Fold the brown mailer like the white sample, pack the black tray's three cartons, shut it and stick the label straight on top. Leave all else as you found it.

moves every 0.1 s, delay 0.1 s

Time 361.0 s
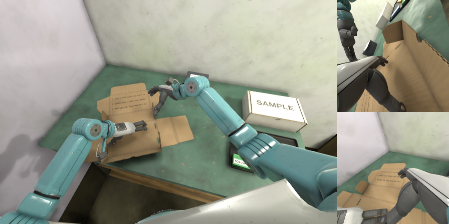C553 R483623357424556467479527594096t515464606i521630607m504630608e565601290 L458652335488597520414500449096t515536606i521371607m504370608e421604247 E485552

R494503501494505517500e500506491 L500514500
R493503500495505516500e496506490 L500516500
R490503500495505516500e494505491 L500512500
R490504501494505515500e496504494 L499511499
R493504501496504510500e498502497 L499511499m501500500
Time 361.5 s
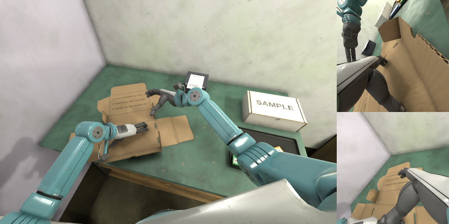C552 R478623358409528470479531593096t515464606i521630607m504630608e563604287 L458655336489597521414501449096t514537605i520369606m503369607e422605248 E485552

Re500501499 Lt501499502i501502501m501500501
Li502502502
Lm502500501
R500504502 Lt502498502i502503502
R499521502e499498504 Li502503502
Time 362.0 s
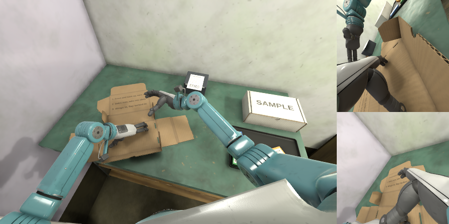C552 R477624358407524472480531593096t515464606i521630607m504630608e563604286 L458655336489597521414501449096t515537605i521369606m504369607e422605248 E485552

R498538503e493498504 Li502503503m502501502
R499537503 Lt501498503i501504503
R499525500 Li501504503m501502502
R501514496 L499511498498501501500
R502507492 Lt501497503i501504503
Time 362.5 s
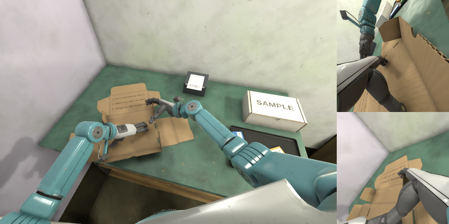C552 R477638358407524472480531593096t515464606i521630607m504630608e560604287 L458655336489597521414501449096t515537606i521369606m504369608e422605248 E485552

R504498490500498500500
R506491487501496500500
R508488484502494501500i500499501
R510487482504491501500m499497502
R512490480506489502500m499496503 Li501505504m501503502
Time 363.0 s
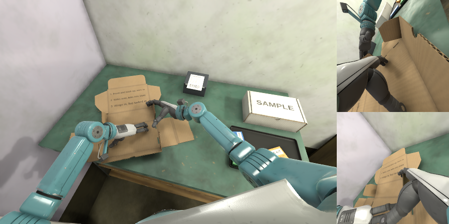C552 R480633351410525465472526592096t515464606i521630607m505634606e566605283 L458655335490597521414501450096t515537605i522369606m505369608e422605248 E485552

R513495478508488504500m498494504 Lt501497504
R513500477510490506500 Li500505504m500503502
R511505476512493507500m498493504 Lt501496504
R508511475514496507500m498492504
R505515475515498506500 Li500506504
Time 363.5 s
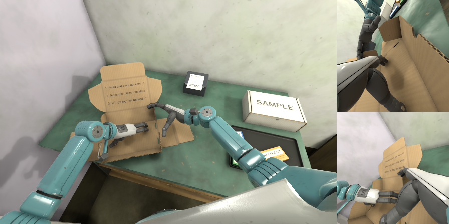C552 R487633339413525458457502590096t515464606i521630607m506632607e570608275 L458655336490597520413501450096t515537606i522369607m505369608e422605248 E485552

R504518477516499505500m496493505 Lm499504502
R503521479516500503500m496493504 Lt502496504
R500522481514504501500m495494504e497507475 Li500506504
R496522483512508500500e498506474 L498512499
R491516489506513500500m494496503e497505473 Li500507504
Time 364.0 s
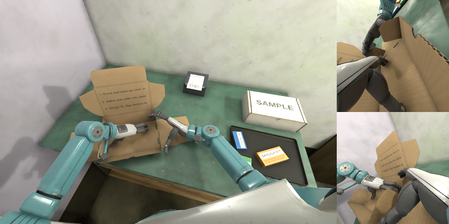C552 R487641330410532472462471588096t515464606i521630607m507629609e567612262 L458655336490597521413501450096t514537606i521369607m504369608e422605248 E485552

R488509496500516500500m493496502e496503475
R491503501495511501500m493497501 Li500507504
R494500504492504502500t501500500m492497501 Lt503495503
R497498507490500503500m492498501
R498498509490499503500m492499501
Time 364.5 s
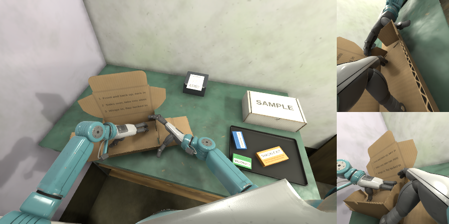C552 R483640331406529484476473593096t514464606i521630607m506628609e566613257 L458655336490597521413502450096t515537605i521370606m504370608e422605248 E485552

R498500508489500504500t502500500m491499500
R498502508489500504500m491499500 Li500507505
R498504505m490499500
hold
R499506502494500500500m489498501
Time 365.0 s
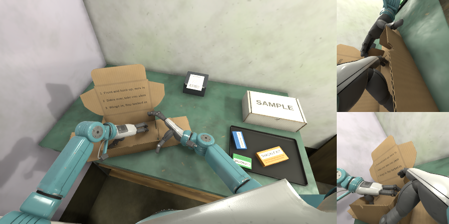C552 R483638333404523482477478595096t515464606i521630607m506631608e566613260 L458655336490597521413502451096t515537605i521370607m504370608e422605249 E485552

Lt503495504
Rm488497501 Lm501503501
R500507501
L498509499t502494506i500507506m501505504
Rm488496502 L498502499t501489510i500511509m500509509
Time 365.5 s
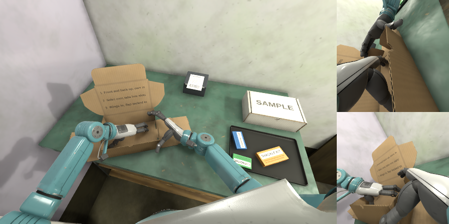C552 R483638333404523481477478595096t515464606i521630607m506631607e566613260 L458655336490597521413502450096t515537605i521370607m504370608e422605248 E485552

L499494499498500501500t501487511i500513510m500511510
Rm487495502 L499486500i500515511m500514510
L498479501t500491506i501514509m500515509
L497472502498496499500t500495504i500513508m500513508
L493467500496492498500t500496502i500513506m500513505
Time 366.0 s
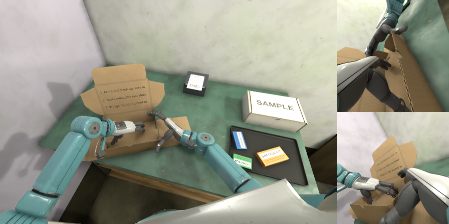C552 R483638333404523482477478595096t516463606i521630607m505631607e566613260 L458646335490598518414500449096t515523617i521389621m504389623e420604249 E485552

L486461498495487496500t500496502i500513504m500513502
Rt499500500m487495503 L479460497494484495500t500495502i500512502m500512500
L474469496493483495500t500492504i500509500m500512500
Rm487494503 L472480495493483495500t500492504i500511500m500513500
L470490493494483495500t500490504i500511500m500513500
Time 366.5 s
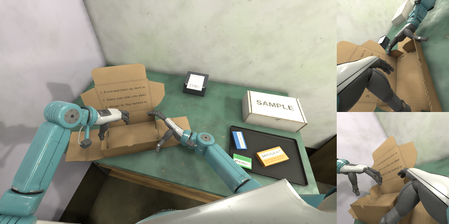C552 R483638333404523482477478595096t515463606i521630607m504631608e566613260 L447629332495600506431500427091t515514622i521408625m504408625e415602248 E485552

L468495491494483495500t500490502i500512500m500512500
Rm488494502 L465497490494483495500t500491501i500505500m500505500
L463498490494483495500t500492500i500505500m500504500e492501487
L462499489494483495500t500489500i500503500
L461499488494483495500t500487500m500502500
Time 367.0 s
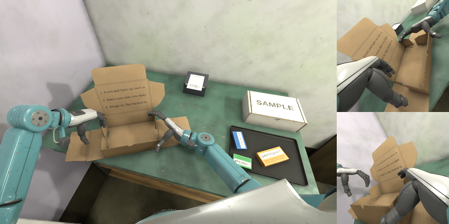C552 R483638333404523482477478595096t515463606i521630607m504630608e566613260 L429627326504600495457497410065t515499624i521419625m504419625e409602241 E485552

L460500487494482495500t500487500
Rm488495501 L460502486495482495500t500492500i500506499m500504499
Rt500501499 L458505483496482497500t500499500i500501500m500501500
L455510480496482498500t500497500i500499500
Rt500501500 L454516478496482499500t500498500
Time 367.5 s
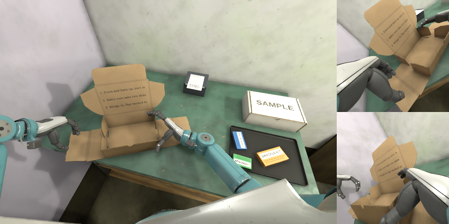C552 R483638333404523482477478595096t515464605i521630607m504630608e566613260 L407628317515598490489491401051t515488624i521422625m504422625e403601231 E485552

L458521480496482499500
Rm488496502 L469524486497483499500m500499500e504505485
L481527491497485497500
Rt501500501 L493532497499488495500
L498532499500492495500
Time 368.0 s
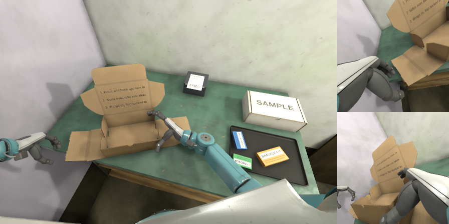C552 R483638333404523482477478595096t515464606i521630607m504630608e566613260 L393641310523597490516486402051t515486624i521421625m504421625e405603224 E485552

L500520500501497497500
Rm488496501 L500507501
L500501502500500500500
hold
hold
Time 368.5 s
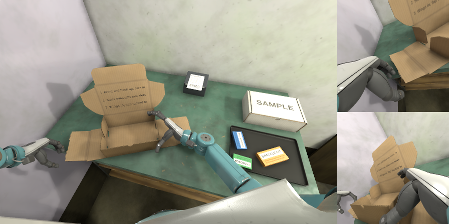C552 R483638333404523482477478595096t516464606i521630607m504630608e566613260 L393646310526596491519486403051t515486624i521421625m504421625e407604223 E485552

Rm488496502 L502507504500500498500
L504512507501500495500
L508507506501500494500
L511498504501500495500
Rt499500500 L512489503501500495500
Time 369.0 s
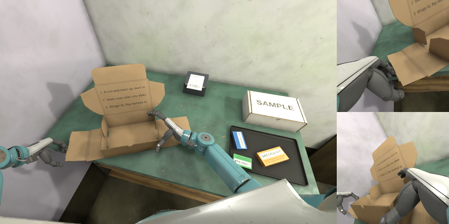C552 R483638333404523482477478595096t516464606i521630607m504631608e566613260 L397648312533594493518486403051t515486624i521421625m504421625e408605225 E485552

Rm488495502 L512485503501500495500
L517487503502501495500i501500500
L522492504505504495500
Rm488494502 L525500505508508494500i502500500
L522504506511511495500
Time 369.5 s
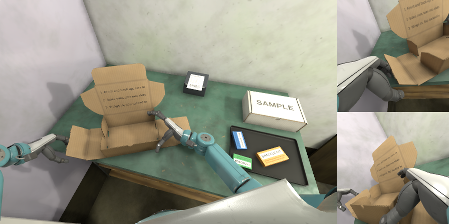C552 R483638333404523482477478595096t515464606i521630607m504631608e566613260 L406643313541591498512492401051t515486624i521421625m504421625e411606224 E485552

L517503506512512497500
Rt500500499 L512500506513513499500
L510495506513513501500i501500501
L509492506512513502500
L509490506512513504500
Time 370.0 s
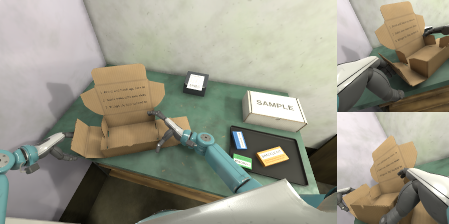C552 R483638333404523482477478595096t515463605i521630607m504630608e566613260 L413641317543590509490515402050t515486624i522421626m504421625e412607223 E485552

Rt500501501 L509489507513513505500i500499500
L510489507513513505500
Rt500502502 L510490508512513505500
L511492508511512507500
Rm488495503 L511494507511512509500
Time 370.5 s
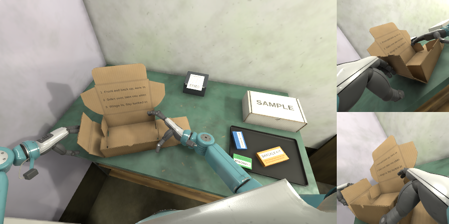C552 R483638333404523482477478595096t515463606i521630607m504630608e566613260 L418636320538590520465534413050t515486624i521422626m504421625e411607224 E485552

L512495507511512509500e504501505
L511496506510511508500
L507498504506507505500i500498499
Rm488495502
L500501501
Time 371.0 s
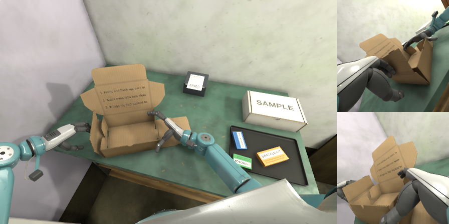C552 R483638333404523482477478595096t515464606i521630607m504630609e566613260 L421634322531591528448541425050t515486624i521421625m504421625e412607226 E485552

Rm488495501 Li500497500
Ri500497503m494494504 L500501502501500501500
R502507500493502500500t499500500i500491507m498490508 L501500503505505503500
R504506500493503500500i500487510m499487510 L502500504509509505500i500498501
R504505499493503500500i500487510m497486510 L502499504511511507500
R504505499493504500500i500488508m496486509 L502499504511512508500
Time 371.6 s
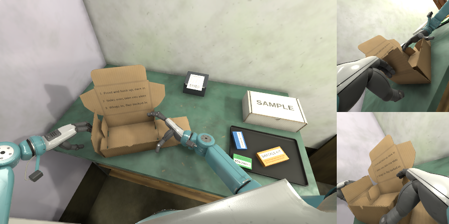C552 R484638333404523484479480596096t515464606i521620615m509623615e567613258 L422634323529590534440544433051t515486624i521420625m504421625e412607226 E485552

R503505499494504500500t501501501i500493505m495492505 L502499504511512507500
R502505500495504500500t501505504i500500499m495499499 L501500504511512507500
R501505500495502500500 L502500504511512507500i501499500
Rt500508506i499498500m494498500 L502500504511511507500
R500506501 L501500503507507504500
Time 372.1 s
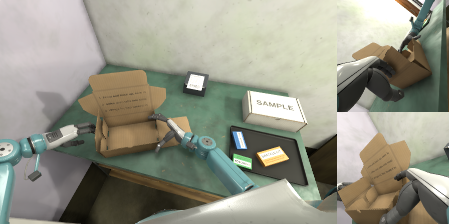C552 R485638333403522488484483597096t515467609i522614619m510618618e568613255 L423633326525585546422546458051t515486624i521420626m504421625e410605230 E485552

R500507501
R499508500
R499509500
hold
hold
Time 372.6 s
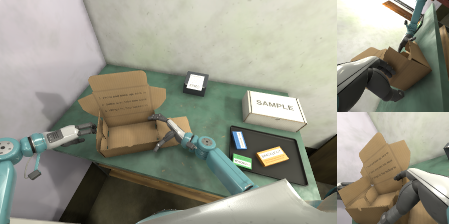C552 R484638333403522488484483597096t515471612i522610621m511616619e567613255 L423633326525584549419546463051t515486624i521421626m504421625e410605230 E485552

Li500499500
hold
L501501502500501501500
L507500506504505502500
L514499511508509503500
Rt500501501 L518499513509510504500
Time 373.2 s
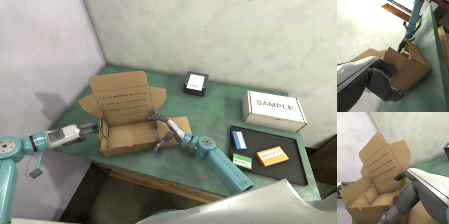C552 R484638333403522489485483597096t515471612i522610621m511616619e567613255 L425632328527581552416546471049t515486624i521423625m504421625e411605233 E485552

L520501513507511506500
L522505514507510508500i500495500
L524510514507510510500i500492500
L522517511507508513500i501489501
L516521510506504515500i501488501
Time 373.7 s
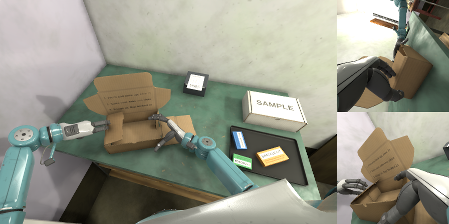C552 R485639333403522488485483597096t515471613i521610621m510617619e567613256 L436634335524578558407535493051t515486624i520420625m504421625e414605239 E485552

L509521506504498517500
L505520503502494518500i501499500
L503519501502492518500i501502501
L502517501502492516500i501504501
L501511501502495510500i501505501
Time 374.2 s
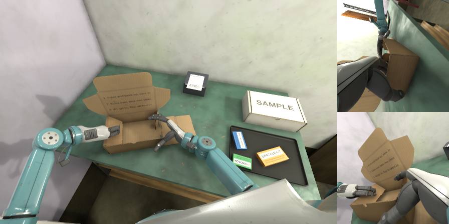C552 R484639333403522488485483597096t515471613i521610621m510617619e567613255 L438644337495577563401506485054t515486624i521414626m504420625e417607235 E485552

Li501506500
Li501506500
Li500506500
Li500506500
hold
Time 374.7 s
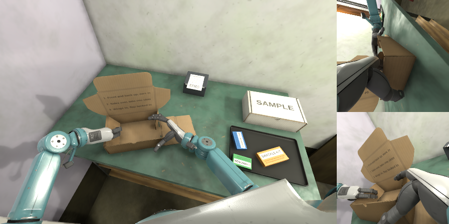C552 R484639333403522488485483597096t515471613i521610621m510617619e567613255 L438645337492576564401503484051t515486624i522419626m504420625e418608234 E485552

Li500505499
hold
R499503500 L501502503t500495500i500502499m500505500
R499499500 L505504508499501500500i499500500
R499495500 L507506511499502500500
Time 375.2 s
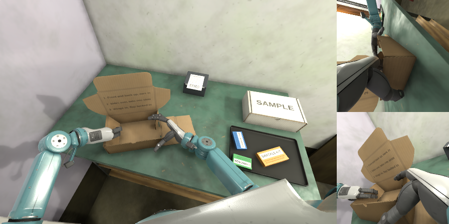C552 R484638333403522488485484597096t515471613i521610621m509617619e567613255 L439646338492577564401503484046t515483624i521421625m504424625e419608236 E485552

R499493501 L506504509500502500500t500496500m500505500
R499493501t500501501 L502502504500502500500t500496500
Rm499498501 Lt500501500m500504500
L498501500500501499500t500496500i500503500m500501500
Rt500501501i500499500 L498501499t501485497i500511499m500504499
